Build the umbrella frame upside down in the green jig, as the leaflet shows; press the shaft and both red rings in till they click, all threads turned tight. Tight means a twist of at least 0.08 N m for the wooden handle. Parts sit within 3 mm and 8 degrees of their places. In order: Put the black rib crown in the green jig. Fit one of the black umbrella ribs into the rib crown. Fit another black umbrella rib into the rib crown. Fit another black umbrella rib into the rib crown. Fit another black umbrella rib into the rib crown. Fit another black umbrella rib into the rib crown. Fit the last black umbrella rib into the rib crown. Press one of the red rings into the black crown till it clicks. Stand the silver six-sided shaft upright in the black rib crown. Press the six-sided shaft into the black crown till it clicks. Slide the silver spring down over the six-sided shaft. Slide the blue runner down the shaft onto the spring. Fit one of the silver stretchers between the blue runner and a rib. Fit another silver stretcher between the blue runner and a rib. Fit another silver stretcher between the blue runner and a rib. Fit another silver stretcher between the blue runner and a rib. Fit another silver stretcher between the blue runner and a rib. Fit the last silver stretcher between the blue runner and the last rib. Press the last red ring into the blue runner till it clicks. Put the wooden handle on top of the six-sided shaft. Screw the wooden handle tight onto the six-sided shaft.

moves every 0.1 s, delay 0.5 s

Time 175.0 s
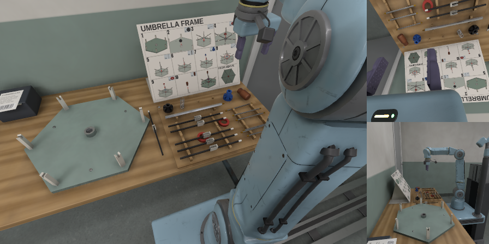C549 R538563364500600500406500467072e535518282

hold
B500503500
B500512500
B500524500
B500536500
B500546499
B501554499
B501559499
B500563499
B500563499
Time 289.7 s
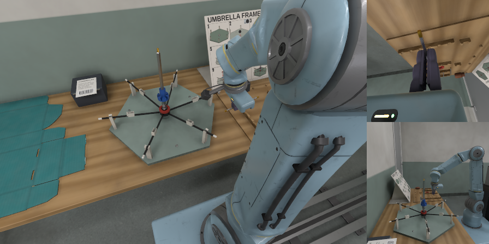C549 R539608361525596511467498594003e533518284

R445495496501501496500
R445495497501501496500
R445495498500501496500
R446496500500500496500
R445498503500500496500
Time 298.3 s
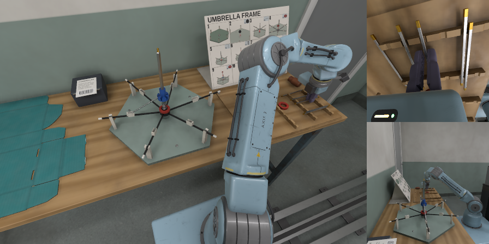C549 R634627393520598506533499406003e551561356

R489476500500496501500
R472474499499490502500
R457479500498485503500
R447484501498482504500
R446489500497481505500
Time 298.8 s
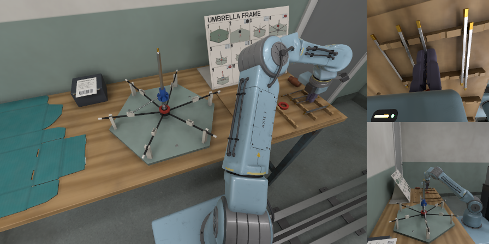C549 R633626393520598506534499406003e551560355

R444492499497481505500
R443493499497481504500
R444493500497481504500
R444493500496480504500
R445492499496481503500
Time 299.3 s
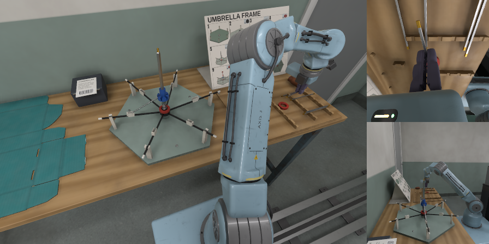C549 R611615393512599508558499419003e538547346

R445492499496481503500
R445493499496481503500
R445493500495481502500
R445493499495481502500
R445493499495480502500e489492483
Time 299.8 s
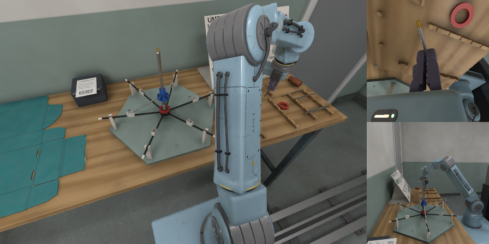C549 R581611392504600505583499445003e524537333

R446492499496481501500
R446492500496481501500
R446493499495481501500
R446493499495481501500
R446492499495481500500
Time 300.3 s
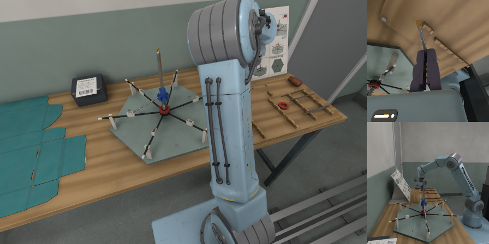C549 R548606391500600496598500482003e516532323

R446492499495481499500
R447493499495481499500
R447493500495481499500
R447493500496481499500
R446495499496481499500
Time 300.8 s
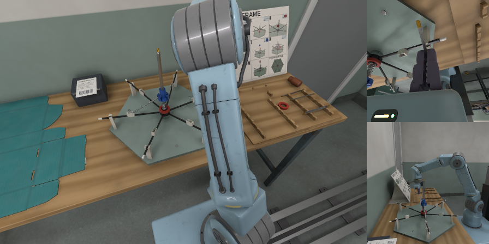C549 R522602390502599488599500514003e508531318

R447497497496481498500
R447500496496480497500
R450507494497481498500
R455515492498483498500
R467519490499487499500
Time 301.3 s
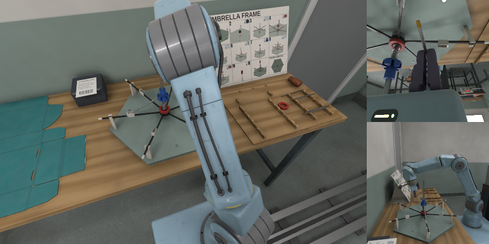C549 R493599390509598482587500548003e499535319

R480518491500492500500
R493510495500497500500
hold
R500500500500500500500
hold
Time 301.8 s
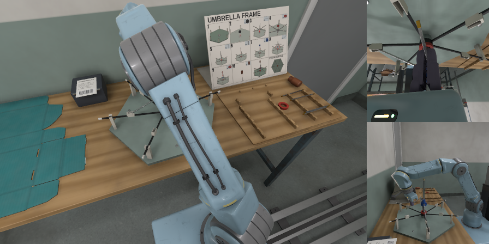C549 R468604386520596482567500574003e487541319

R500501500
R500505500501500501500
R500510500502500502500
R500511501503500503500
R499510501503500503500
R500507501503500502500
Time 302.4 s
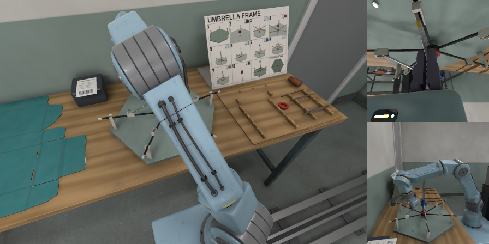C549 R466607384520596483565500576003e486542319

R500504501502499501500
R500502500501499501500
hold
hold
hold
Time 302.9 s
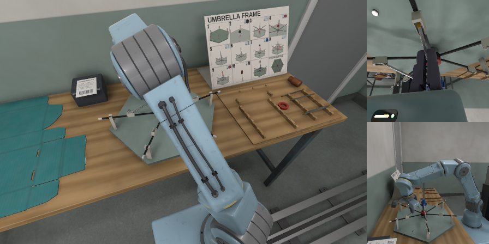C549 R466612385516598487565499576003e486541317

R500500500500500500510
R500500500500500500504
hold
hold
hold
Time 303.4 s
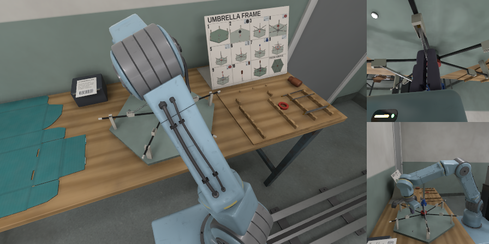C549 R466612385515598488564499576003e486541317

R500498501
R501494502
R504484504500499500500
R508475507500498500500
R523473510500495501500
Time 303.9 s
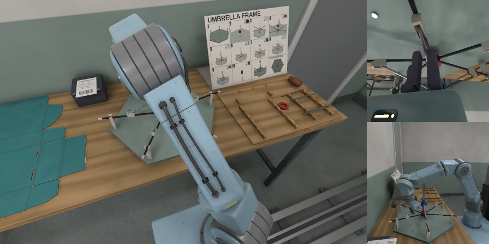C549 R466612385515598488564499576010e486541317

R540478513500491501500
R551486513500489502500
R553495511500489502500
R555501509500489502500
R556504508501488501500
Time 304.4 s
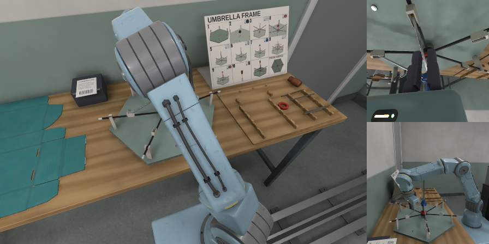C549 R471603388515598489561499579010e490539318

R556506507501488501500
R555507506501489502500
R555507506501489502500
R555507506501489502500
R555507505500489502500
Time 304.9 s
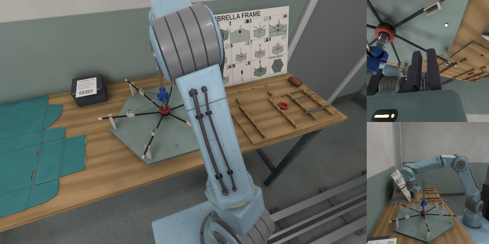C549 R499600394514599493543501590010e504533318

R556507505500488502500
R555507506501488501500
R555507506501488502500
R555508505500489502500
R556507505500489502500
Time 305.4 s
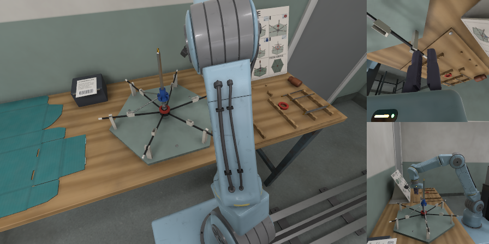C549 R529604397511599496523501597010e517530321

R555507505500488502500
R554507505500488502500
R555507506500488502500
R555508505500489502500
R556508505500489502500
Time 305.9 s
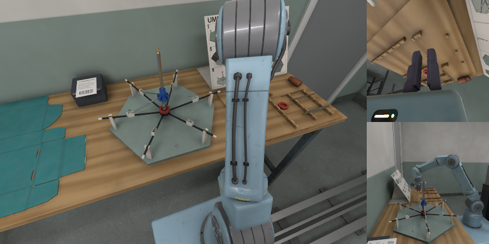C549 R560608400507600499501501600010e530532327

R555509505500489502500
R554511505500488502500
R551514504500489501500
R539515504500492501500
R527516503500494501500
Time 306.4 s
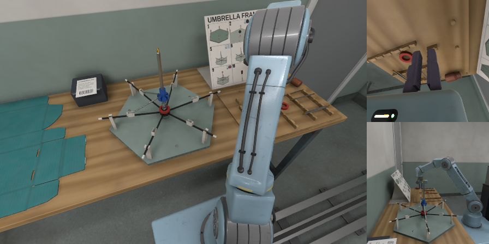C549 R589612403503600500479501598010e547539336

R513510501
hold
R499500500
hold
R501501500
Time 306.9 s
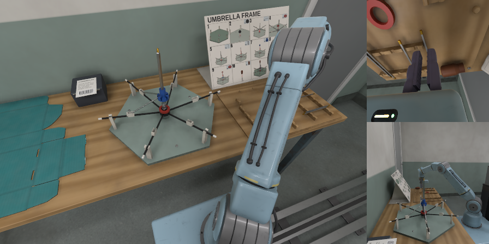C549 R613619406499600500462500593010e564550343

R507509503
R513519505
R510521504
R504515501
R500509500
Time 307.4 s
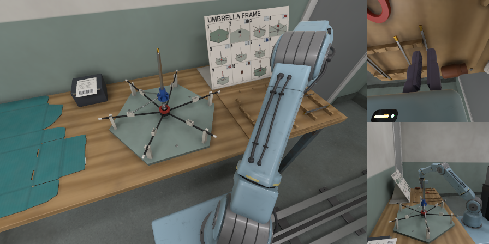C549 R614620406500600500462500592010e564551344

R500506499
R500503499
hold
hold
R500500500500500500490
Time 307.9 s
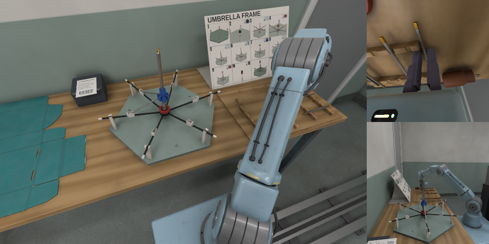C549 R618629407500600500462500593010e568556347

hold
hold
hold
hold
hold
hold
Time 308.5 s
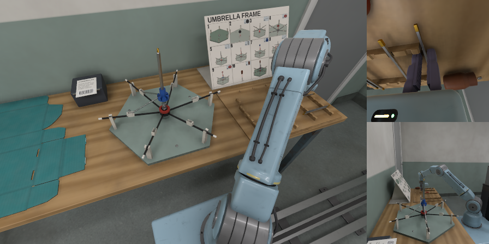C549 R618630407500600500462500593005e568556347

hold
R497488498
R492476495500498499500
R479473489501495497500
R465478483501493496500
R456482479502492496500
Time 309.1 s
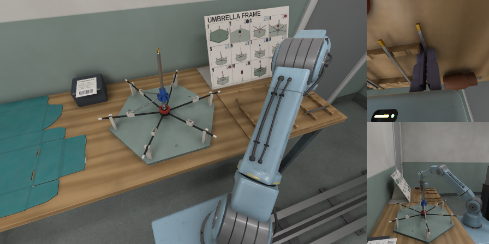C549 R618630407500600500462500593003e568556347

R454488479502491496500
R452491479502490496500
R452492480502490496500
R453493480502490497500
R452493480502490497500
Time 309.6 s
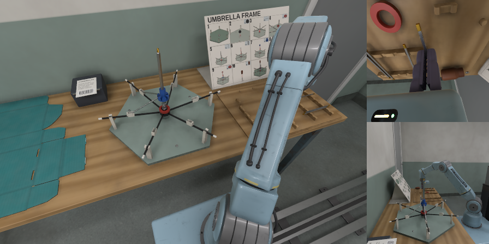C549 R604618400505600502454500589003e556541336

R453493480502490497500
R452493480503490496500
R453493481503491497500
R451492480503491497500
R452493480503490497500
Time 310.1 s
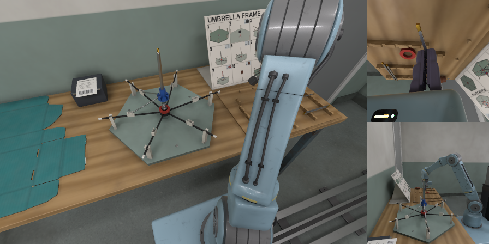C549 R578614389511599508438500578003e541528318

R451493480503490497500
R452493481503490498500
R451493481503490498500
R452493480504490497500
R452493480504490497500
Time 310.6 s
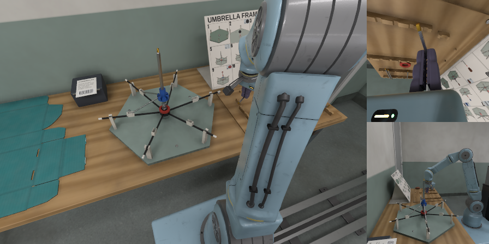C549 R552610378515597517425500566003e533520298

R452493481504490498500
R452494481504490499500
R452494480504490499500
R451494480504490498500
R451496481504491498500
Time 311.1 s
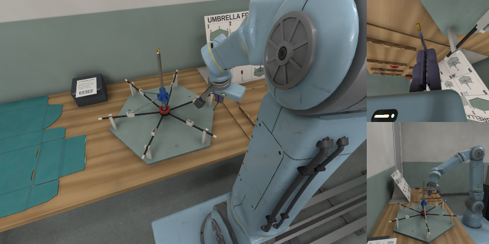C549 R526606367516595527414501550003e533518283

R451497481504490499500
R451499482504490499500
R454502484504490499500
R463507490503492500500
R475510496502495500500
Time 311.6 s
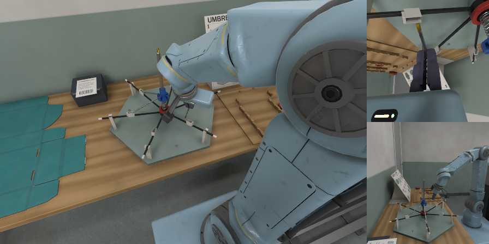C549 R500603356514592537406500534003e533518277

R488507499501497500500
R496503500
hold
hold
R501505500499500500500
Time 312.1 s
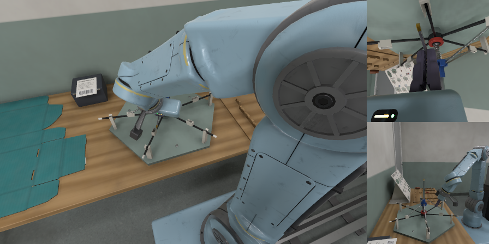C549 R479605349509589544402500519003e528518280

R501510500498500500500
R500511500496500501500
R500509499495500501500
R500507499497500501500
R500505500499500501500
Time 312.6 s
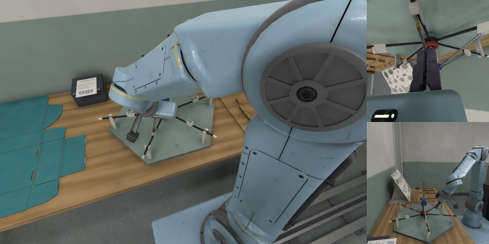C549 R478606349508589544402500518003e527518281

R500503500499499501500
hold
hold
hold
hold
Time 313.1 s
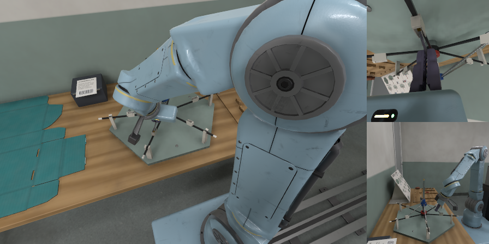C549 R478611349507592539402499518003e525519284

R500500500500501500510
R500500500500501500504
R499499500
R498497499
R499492497500501500500
R504483494500505500500
